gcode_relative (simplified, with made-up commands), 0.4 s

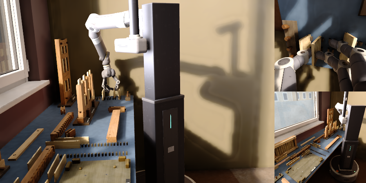R 635 -52 88, -9 -14 -99, 53 83 -16, 6, tips 0 -32 176, 30 32 178, 0 -3 168, -30 32 179. Base. Camera -1325 981 529, 82 -53 -21, -55 -83 -4

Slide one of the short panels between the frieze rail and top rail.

G91 G1 X-20.1 Y24.8 Z71.4 A-0.3 B0.0 C0.0 S0.0
M100 (thumb) 0.0 3.4 -1.2
M100 (middle) 0.0 2.8 4.0
